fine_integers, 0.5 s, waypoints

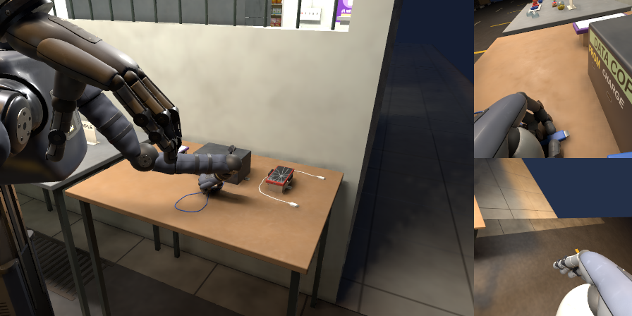R 305 -455 539, 0 0 -100, 100 0 0, 96, tips 15 -12 123, 21 106 124, 4 106 125, -13 107 122, -28 104 102. L 489 386 -2, 14 40 -91, 95 -33 0, 1, tips 18 -34 107, 19 -57 109, 6 -44 69, -10 -40 61, -21 -39 55. Base. Camera 377 -797 675, 17 90 -41, 98 -17 2
30547,-45520,53877,-22207,-22211,-10,9600,1494,-1198,12308,2112,10567,12423,395,10621,12530,-1255,10670,12162,-2816,10437,10222,48940,38573,-236,-23179,-16519,-5085,140,1777,-3385,10664,1906,-5650,10877,640,-4400,6862,-964,-4019,6105,-2082,-3931,5535,0,0,0

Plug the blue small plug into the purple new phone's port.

30671,-45464,53907,-22207,-22208,-11,9600,1493,-1193,12310,2112,10562,12425,393,10616,12531,-1256,10666,12164,-2816,10434,10224,47232,40399,264,-23182,-16516,-5079,52,1974,-5523,9361,2256,-3641,9432,642,-4402,6359,-963,-4066,5781,-2104,-4042,5196,-12,2,-10
